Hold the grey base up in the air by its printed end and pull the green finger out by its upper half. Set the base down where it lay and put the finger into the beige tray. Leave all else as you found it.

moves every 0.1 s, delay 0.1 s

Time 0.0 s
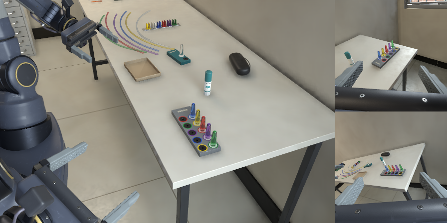C538 R476595334555518582575534443110e404530324 L450608468581530449443517420110e376531455

hold
B501500503
B502500512
R500500500 L500500500 B505501525
B507502537
B509502549
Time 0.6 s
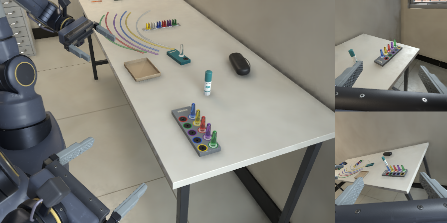C538 R480595339551518584577534446110e407530325 L447608472583530453447517417110e374531455

B511503558
B512503566
B514503573
B514503576
B515504580
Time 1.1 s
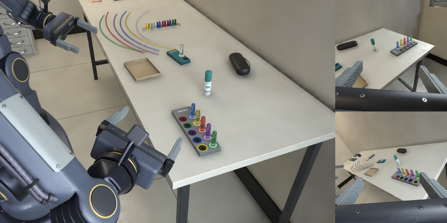C538 R494595366530518594588534466110e425530335 L431608487592530474468517407110e365531455

B515504578
B515504576
B513504570
B511503564
B510502557
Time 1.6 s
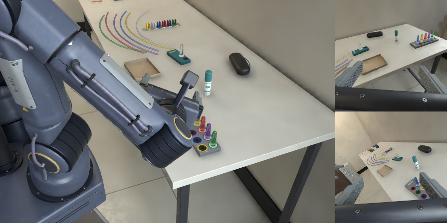C538 R502596401502518598594534492110e445530353 L408608501595530500495517402110e353531451

B509502545
B507502536
B504501523
R499499499 B502500511
hold
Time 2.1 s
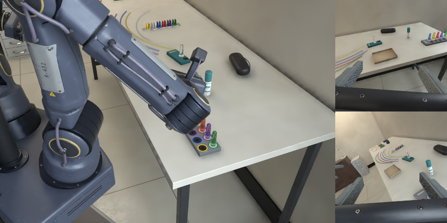C538 R502596419489518598594534504110e453530364 L396608505594530513508517402110e347531447

hold
hold
R501501499499500499500 L507501496500502501500
R502502497498499498493 L516504492500505502500
R504503495496498498500 L528507488501508503500
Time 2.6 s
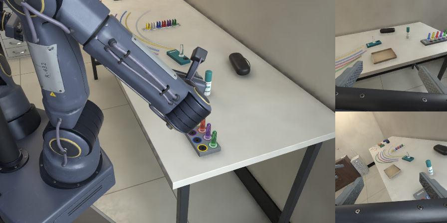C538 R503596418489519598594533504110e454530365 L398609503594531511506517402110e347531447

R506504494495498497486 L537509484501511503500
R507505494494498496500 L543510480501513504500
R508506493492498496479 L548512478500514505497
R509506491492497495500 L550512477501515506500
R509506491492497495493 L549512478501515505496
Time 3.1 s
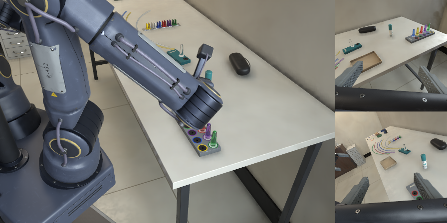C538 R507599415486532594596526505088e455530365 L422615493591539488480517404110e344533456

R509506491492497495500 L550512477501515505500
R509507492492497495492 L550512478501515505497
R509507491492497495500 L549512478501515506500
R508506491492497495493 L548512478501515505500
R508506490491497495500 L548512478501515505500
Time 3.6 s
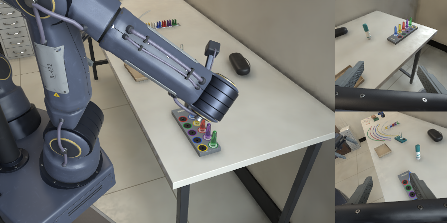C538 R511602411485545588598519507067e457530364 L446621483581548466455515412105e348537475

R509506490491497495493 L549512478501514505500
R509506490492497495500 L548512479501514505500
R509506490492497495492 L548512478501515505497
R509506491492497495500 L548512479501515505500
R509506491492497495493 L547512479501515505500
